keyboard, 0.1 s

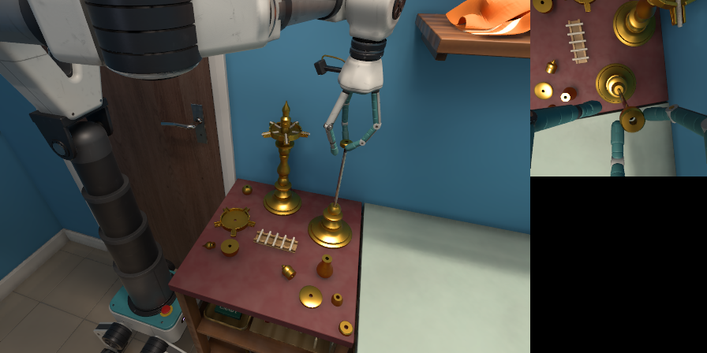R 183 329 555, 0 100 9, 84 -5 54, 34, tips 0 -30 200, 22 27 199, -6 2 196. Camera 638, 0 60 80, 100 1 0

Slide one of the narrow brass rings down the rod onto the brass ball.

> f3 x15
